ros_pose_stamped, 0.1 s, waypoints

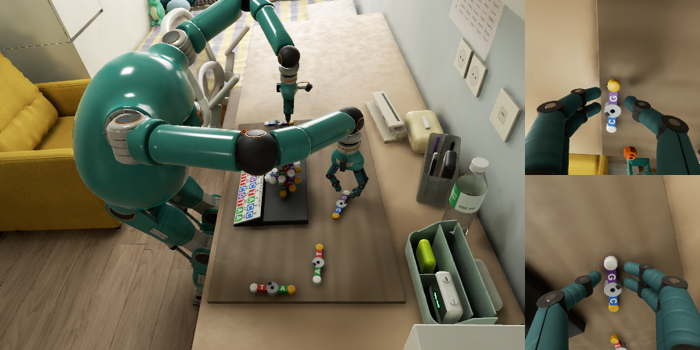R 606 -157 798, 0 -9 -100, 91 -42 4, 30, tips 0 -24 146, 12 23 146, -12 23 147. L 433 228 808, -8 4 -100, -3 -100 -3, 30, tips 0 24 146, 12 -23 146, -12 -23 146. Base. Camera 498 -884 1588, -13 71 -69, 99 6 -13
right_pose: {position: {x: 0.6059, y: -0.1571, z: 0.7982}, orientation: {x: 0.842, y: 0.538, z: -0.027, w: 0.039}}
right_gripper: {position: 0.0296}
right_thumb: {thumb_x: 0.0000, thumb_y: -0.0237, thumb_z: 0.1457}
right_index: {index_x: 0.0115, index_y: 0.0233, index_z: 0.1465}
right_middle: {middle_x: -0.0115, middle_y: 0.0228, middle_z: 0.1465}
left_pose: {position: {x: 0.4330, y: 0.2285, z: 0.8082}, orientation: {x: -0.999, y: 0.014, z: 0.042, w: 0.018}}
left_gripper: {position: 0.0300}
left_thumb: {thumb_x: 0.0000, thumb_y: 0.0243, thumb_z: 0.1458}
left_index: {index_x: 0.0115, index_y: -0.0229, index_z: 0.1462}
left_middle: {middle_x: -0.0115, middle_y: -0.0227, middle_z: 0.1464}
base: {forward: 0.0000, left: 0.0000, turn_left: 0.000}

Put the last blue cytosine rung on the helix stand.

right_pose: {position: {x: 0.6063, y: -0.1569, z: 0.7782}, orientation: {x: 0.837, y: 0.545, z: -0.027, w: 0.039}}
right_gripper: {position: 0.0297}
right_thumb: {thumb_x: 0.0000, thumb_y: -0.0238, thumb_z: 0.1457}
right_index: {index_x: 0.0115, index_y: 0.0236, index_z: 0.1465}
right_middle: {middle_x: -0.0115, middle_y: 0.0230, middle_z: 0.1465}
left_pose: {position: {x: 0.4328, y: 0.2288, z: 0.8091}, orientation: {x: -0.999, y: 0.013, z: 0.041, w: 0.020}}
left_gripper: {position: 0.0306}
left_thumb: {thumb_x: 0.0000, thumb_y: 0.0247, thumb_z: 0.1457}
left_index: {index_x: 0.0115, index_y: -0.0231, index_z: 0.1461}
left_middle: {middle_x: -0.0115, middle_y: -0.0234, middle_z: 0.1469}
base: {forward: -0.0003, left: -0.0001, turn_left: 0.000}
